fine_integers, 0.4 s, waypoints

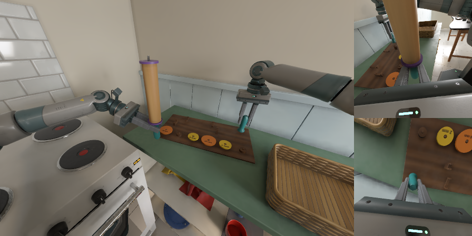R 685 -332 67, 0 0 -100, 30 96 0, 28. L 563 103 106, -11 -90 -42, -99 13 0, 25. Base. Head 2 31. Camera 146 4 411, 85 3 -52, 4 -100 0
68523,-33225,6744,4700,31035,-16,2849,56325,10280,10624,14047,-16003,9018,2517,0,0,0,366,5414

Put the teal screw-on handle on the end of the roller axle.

67540,-31793,15242,-744,31393,5,1579,54190,6154,10788,14020,-15992,9031,0,20,-11,0,364,5417
